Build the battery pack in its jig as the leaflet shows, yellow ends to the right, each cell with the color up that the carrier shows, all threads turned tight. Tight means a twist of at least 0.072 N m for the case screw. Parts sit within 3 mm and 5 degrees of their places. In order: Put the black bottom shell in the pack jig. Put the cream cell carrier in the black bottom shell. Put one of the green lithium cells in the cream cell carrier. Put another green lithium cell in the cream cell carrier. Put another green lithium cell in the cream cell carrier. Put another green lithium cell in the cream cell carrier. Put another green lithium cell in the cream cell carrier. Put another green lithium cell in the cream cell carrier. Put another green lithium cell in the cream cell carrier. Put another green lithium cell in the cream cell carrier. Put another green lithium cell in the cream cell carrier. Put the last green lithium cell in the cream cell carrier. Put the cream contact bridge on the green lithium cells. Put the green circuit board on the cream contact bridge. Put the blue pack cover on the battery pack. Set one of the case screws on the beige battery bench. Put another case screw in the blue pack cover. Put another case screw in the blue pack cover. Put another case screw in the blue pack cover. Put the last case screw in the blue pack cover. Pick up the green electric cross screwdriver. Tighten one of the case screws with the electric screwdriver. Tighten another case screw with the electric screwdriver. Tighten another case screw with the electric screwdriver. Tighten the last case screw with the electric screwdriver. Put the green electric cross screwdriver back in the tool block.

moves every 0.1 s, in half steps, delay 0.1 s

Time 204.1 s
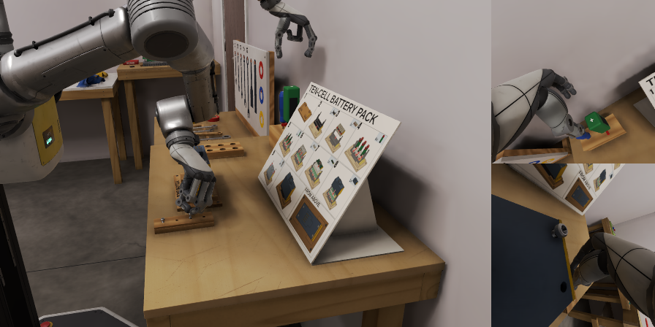C522 R463606441473590465579500439000t518543623i519559624m507547576r489543567e462504409 L530533548501600503402501478069t512492634i526407635m507406635r489456571e426493577

R497450526500490496500
R494436546500484492500e485452531
R493430566502476490500
R495432578502470490500
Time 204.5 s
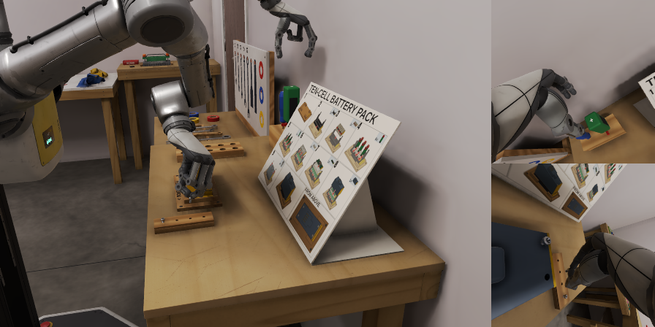C522 R463595447480591464584497446000t518543623i519559624m507547576r489543567e459494414 L530533547500600503402501478069t512492634i526407635m507406635r489456571e426493577

R494436582505470488500
R494440580505470488500t500503499m500500499r500501499
R495450568504474490500
R496462550502480494500
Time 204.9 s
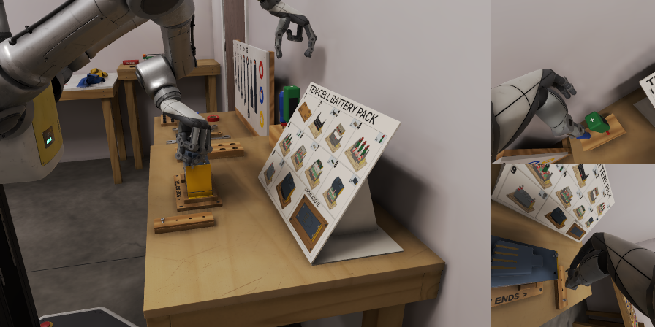C522 R463583462494593463593492463000t518543623i519559624m507547576r489544567e456488422 L530533548500600503402501478069t512492634i526407635m507406635r489456571e426493577

R497478528502490496500
hold
hold
hold
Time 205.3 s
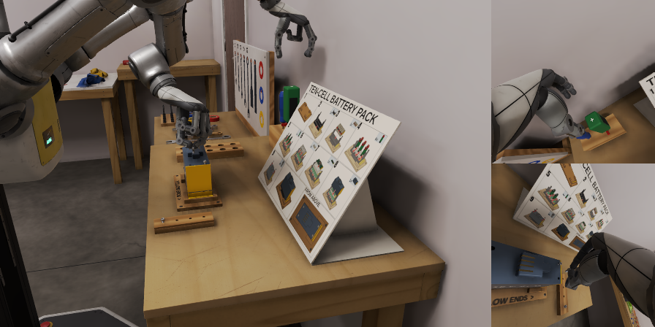C522 R463578469500593464595489472000t518543623i519559624m507547575r489544566e454484426 L530533548501600503402501478069t512492634i526407635m507406635r489456571e426494577

hold
hold
R489498524502500500500
R482498551504500498500
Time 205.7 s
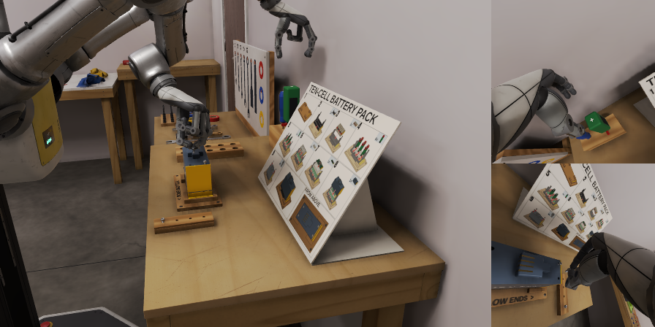C522 R462578471500594465595490471000t518543623i519559624m507547575r489544566e454485427 L530533548501600503402501478069t512492634i526407635m507406635r489456571e426493577

R475498577506498498500e497502574
R470498589506498498500
R468502593506500498500
R468508589508500498500
